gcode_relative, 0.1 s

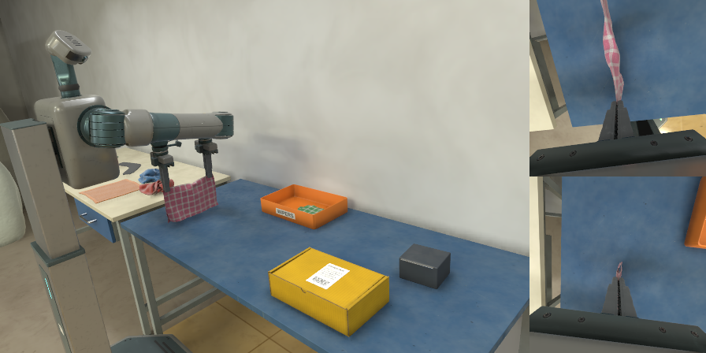R 618 118 184, 0 9 -100, -1 -100 -9, 3. L 390 122 184, 0 9 -100, -1 -100 -9, 2. Base. Camera -361 -1502 751, 60 74 -31, 75 -66 -11

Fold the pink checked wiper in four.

T1 G91 G1 X-0.3 Y0.8 Z0.7 A0.0 B0.0 C0.0 S1.7
T2 G91 G1 X0.2 Y0.8 Z1.0 A0.0 B0.0 C0.0 S2.0
